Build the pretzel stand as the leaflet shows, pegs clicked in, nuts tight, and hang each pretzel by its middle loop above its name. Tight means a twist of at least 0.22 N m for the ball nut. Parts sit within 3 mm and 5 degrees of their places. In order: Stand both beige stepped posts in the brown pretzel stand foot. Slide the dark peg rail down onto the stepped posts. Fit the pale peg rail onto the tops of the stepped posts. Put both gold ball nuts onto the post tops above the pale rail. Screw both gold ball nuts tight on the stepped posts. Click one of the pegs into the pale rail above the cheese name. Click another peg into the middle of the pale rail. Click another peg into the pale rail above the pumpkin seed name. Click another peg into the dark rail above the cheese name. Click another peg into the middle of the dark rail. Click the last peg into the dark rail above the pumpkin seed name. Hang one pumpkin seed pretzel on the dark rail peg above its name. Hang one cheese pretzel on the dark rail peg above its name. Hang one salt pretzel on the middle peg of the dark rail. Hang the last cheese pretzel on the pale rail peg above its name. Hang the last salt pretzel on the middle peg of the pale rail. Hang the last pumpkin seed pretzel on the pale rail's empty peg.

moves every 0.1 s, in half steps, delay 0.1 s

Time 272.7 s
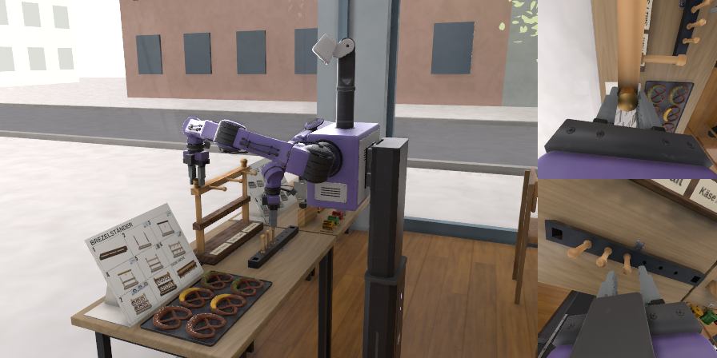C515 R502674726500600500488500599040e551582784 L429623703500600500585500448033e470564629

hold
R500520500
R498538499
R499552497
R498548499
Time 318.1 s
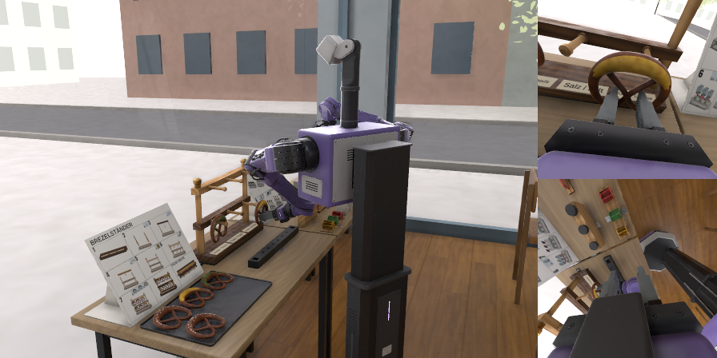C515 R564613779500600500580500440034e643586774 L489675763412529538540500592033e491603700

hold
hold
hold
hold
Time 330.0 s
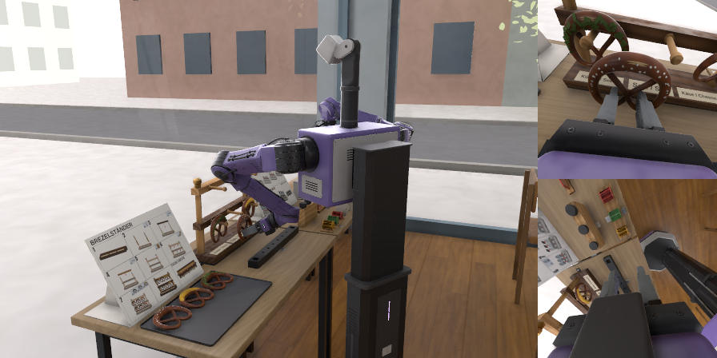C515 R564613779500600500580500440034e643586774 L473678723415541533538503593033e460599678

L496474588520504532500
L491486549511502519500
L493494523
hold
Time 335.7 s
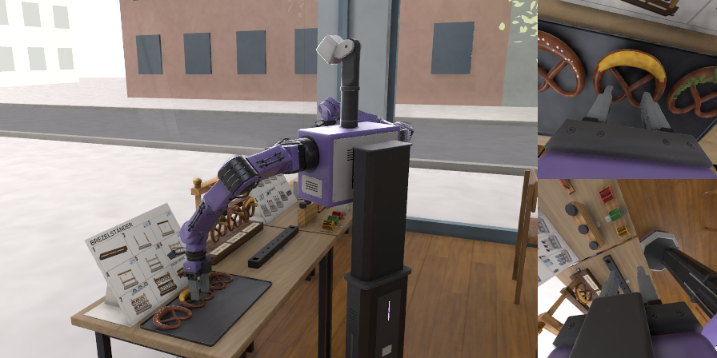C515 R564612779500600500580500440034e643586774 L442698615505600498540500592050e480583572

hold
hold
hold
hold
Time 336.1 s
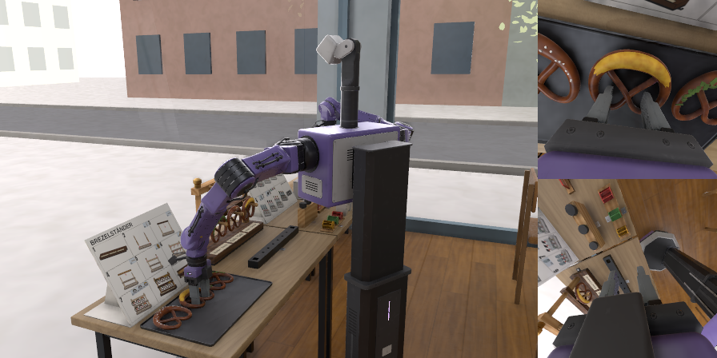C515 R564612779500600500580500440034e643586774 L442701615505600498540500592050e477585574

L500500500500500500497
hold
L500500500500500500497
hold
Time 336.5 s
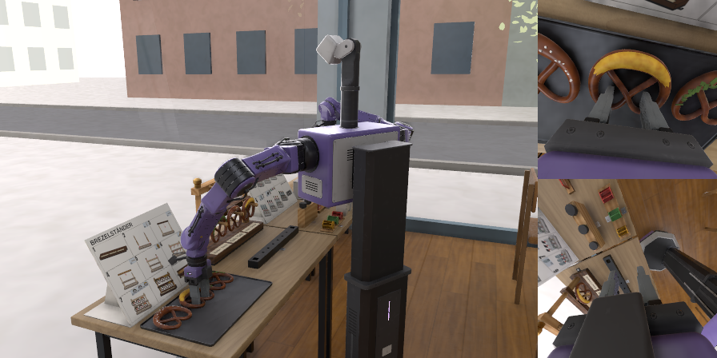C515 R564612779500600500580500440034e643586774 L442701615505600498540500592044e477585574

L500500500500500500497
hold
L500500500500500500497
hold
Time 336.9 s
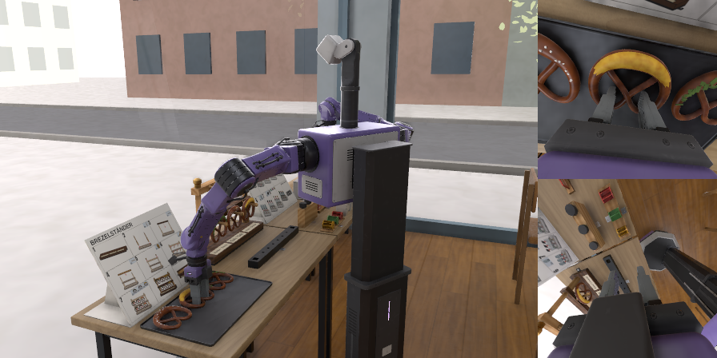C515 R564612779500600500580500440034e643586774 L442701615505600498540500592038e477585574

L500500500500500500497
hold
L500500500500500500497
hold
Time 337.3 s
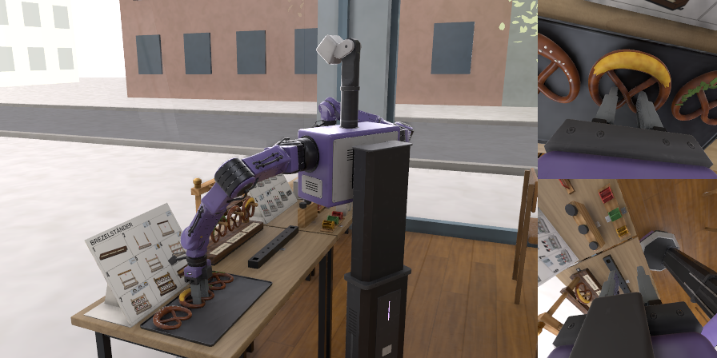C515 R564612779500600500580500440034e643586774 L442701615505600498540500592033e477585574

L500500500500500500497
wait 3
L500476500
L500454504
L505438525498500504500
L512438551496500507500
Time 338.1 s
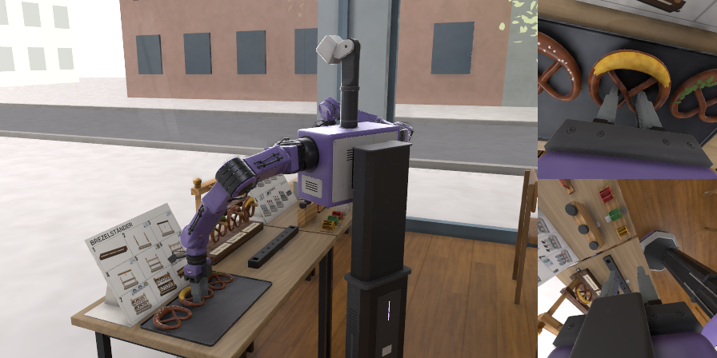C515 R564612779500600500580500440034e643586774 L442699615505600498540500592033e479584573

L519450590495502515500
L528466622495502520500
L535482645497504523500
L542490653498502526500
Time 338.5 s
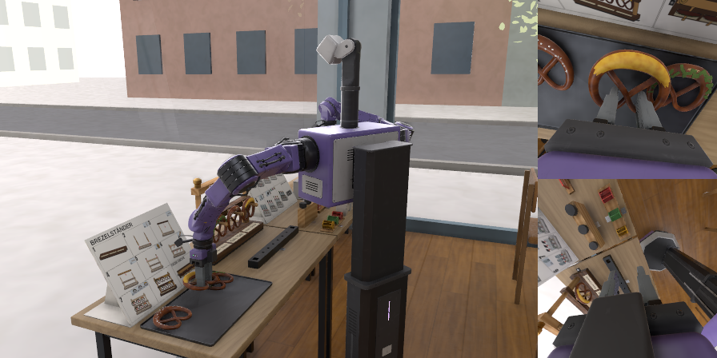C515 R564612778500600500580500440034e643586774 L445690627498600495540505591033e478582573

L548492654502502528500
L553492652504502531500
L560488651508504533500
L566482650511504537500
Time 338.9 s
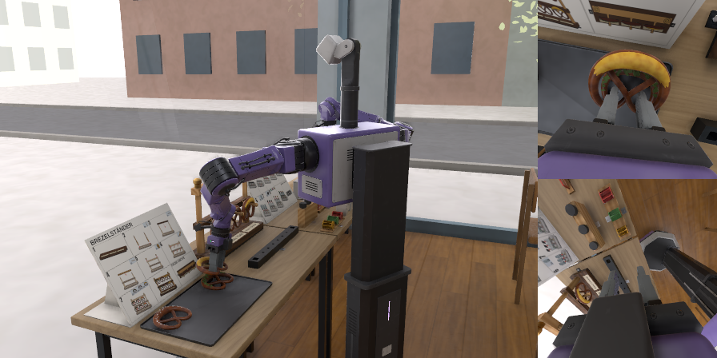C515 R564612779500600500580500440034e643586774 L452689652483598495541512591033e463586586

L570474645516504539500e413524673
L573468644520504541500e432530689
L576460643524504541500
L575452645528506543500
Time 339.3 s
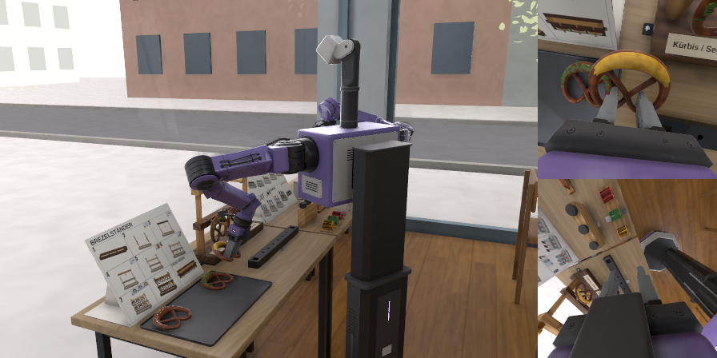C515 R564613779500600500580500440034e643586774 L462685675462592502540515591033e447590613

L565444647529506544500
L557438649529506544500
L547430651528506543500
L541426650528506543500
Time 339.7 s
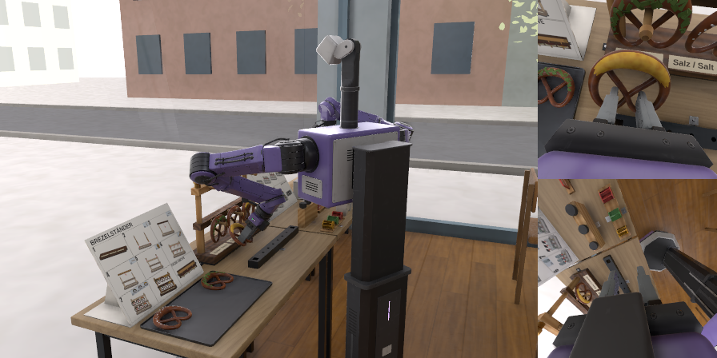C515 R564612779500600500580500440034e643586774 L473677699441579516539511591033e446593648

L535422649528506543500
L533420649528506543500
L534418647528504543500
L535414645527504545500
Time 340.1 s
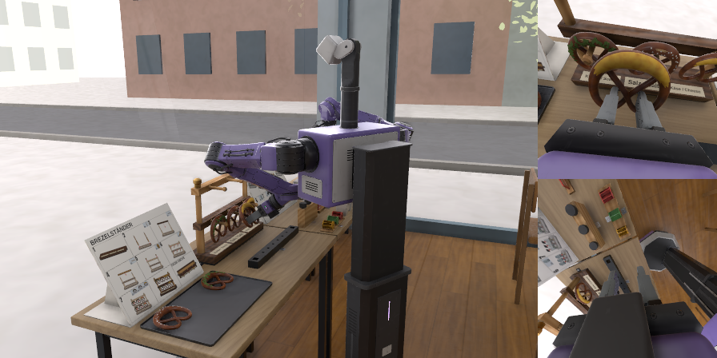C515 R564612779500600500580500440034e643586774 L479665724424559529540506591033e456589676

L537412644529502546500
L538412642529502546500
L538414638527502545500
L532420628523502543500
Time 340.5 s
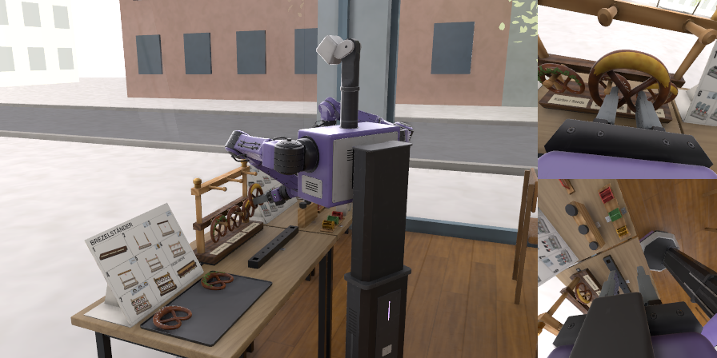C515 R564612779500600500580500440034e643586774 L484651748413532537540502592033e475582695

L516434606520500537500
L501454579513500527500
L492474547508500515500
hold
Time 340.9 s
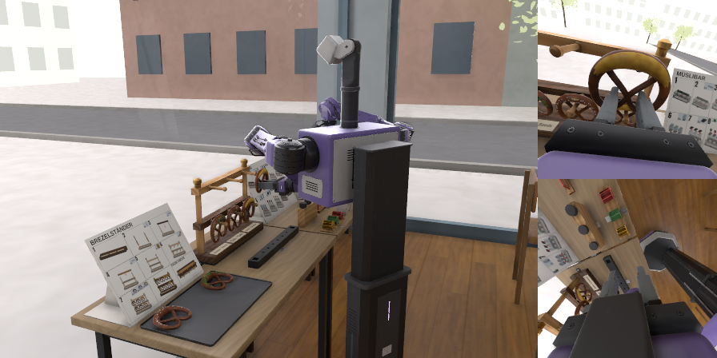C515 R564613779500600500580500440034e643586774 L488639767408508539539500592033e491580703

L495498506501502503500
hold
hold
hold
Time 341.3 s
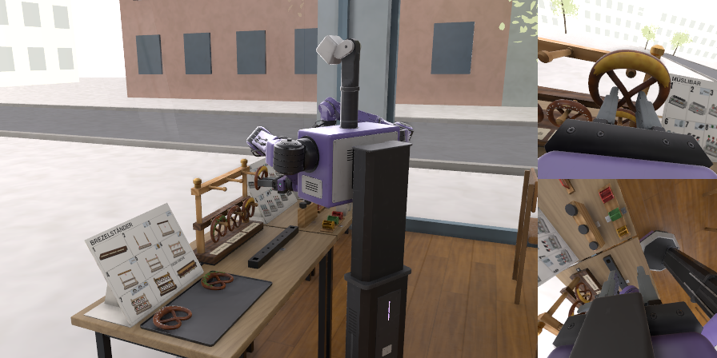C515 R564612779500600500580500440034e643586774 L487638770408504540540500592033e492581704

L483498507
L464498513
L445498520
L438500525
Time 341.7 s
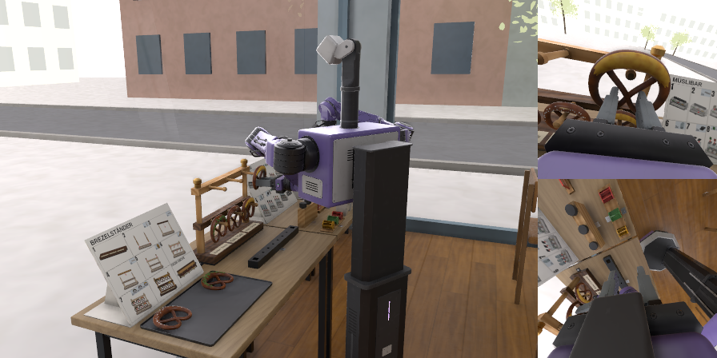C515 R564612779500600500580500440034e643586774 L484638771408504540540500592033e490581703

L437502527
L441504524
L458510517
L474512512
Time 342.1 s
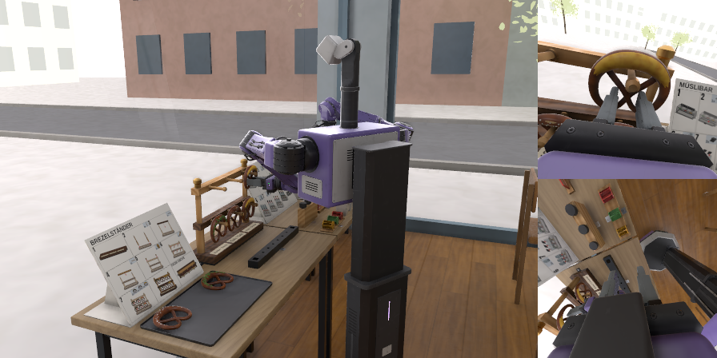C515 R564612779500600500580500440034e643586774 L474638775408505540540500592033e485584701

L488510505
hold
hold
hold
L500500500500500500514
